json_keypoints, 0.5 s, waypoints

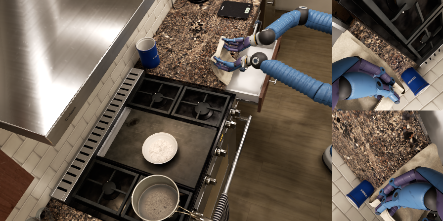R 800 -668 1097, 82 -51 25, 15 -23 -96, 0, tips 14 36 144, 25 46 143, 6 48 144, -10 43 138. L 906 -565 1091, 64 -72 27, -19 20 96, 0, tips 14 -36 143, 24 -49 143, 6 -49 142, -11 -44 138. Camera 1418 565 2310, -9 -61 -79, -92 36 -17
{"right": {"points": [701.1, -607.0, 1067.0, 798.4, -666.0, 1106.5, 801.3, -670.7, 1087.3], "thumb": [13.7, 35.7, 143.7], "index": [24.7, 45.6, 142.7], "middle": [5.7, 48.1, 144.0], "ring": [-10.3, 42.7, 137.8]}, "left": {"points": [829.5, -478.8, 1058.1, 904.0, -563.4, 1100.3, 907.8, -567.4, 1081.1], "thumb": [14.3, -36.4, 143.3], "index": [23.6, -49.0, 142.6], "middle": [6.0, -49.5, 142.4], "ring": [-10.8, -44.1, 137.8]}}

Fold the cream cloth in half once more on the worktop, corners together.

{"right": {"points": [701.7, -607.7, 1072.4, 798.7, -666.6, 1112.8, 801.8, -671.3, 1093.6], "thumb": [16.9, 62.0, 139.4], "index": [19.8, 32.7, 135.3], "middle": [5.3, 37.1, 138.4], "ring": [-10.2, 41.3, 137.2]}, "left": {"points": [830.7, -479.1, 1063.0, 905.0, -563.6, 1105.9, 909.0, -567.7, 1086.1], "thumb": [17.0, -63.3, 138.3], "index": [20.1, -35.2, 135.7], "middle": [5.9, -42.0, 138.5], "ring": [-10.6, -42.9, 137.9]}}
